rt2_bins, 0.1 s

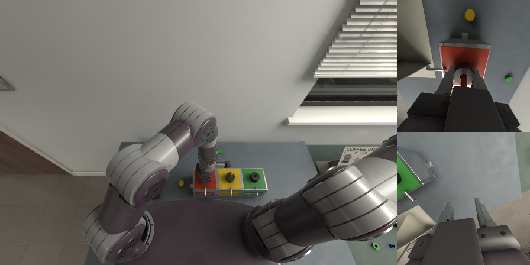R 178 -439 984, 1 -1 -100, -28 -96 0, 52. L 319 -35 921, -1 1 -100, 99 -14 -1, 43. Base. Head 0 55. Camera 14 -3 1734, 57 0 -82, 0 -100 0

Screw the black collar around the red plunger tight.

0 128 128 128 128 128 128 114 129 128 128 128 128 91 150 128 128 128 128 128
